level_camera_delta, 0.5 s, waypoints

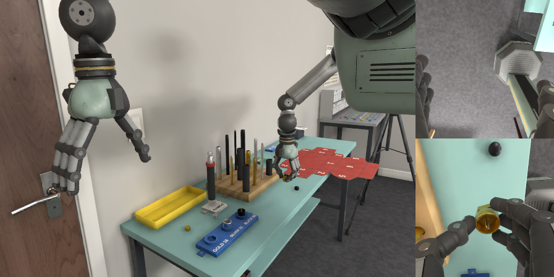R 314 467 1080, 0 100 0, 79 0 -62, 24, tips 0 -19 144, 23 15 145, 0 23 147, -23 15 145. L -174 156 430, -1 100 0, 62 0 78, 126, tips 0 76 145, 23 -74 147, 0 -74 147, -23 -74 147. Base. Camera 524, -1 26 97, 100 4 0

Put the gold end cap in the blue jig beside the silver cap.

R383476383500505500485t500506497i500500500m500488497r500500500 L499500500
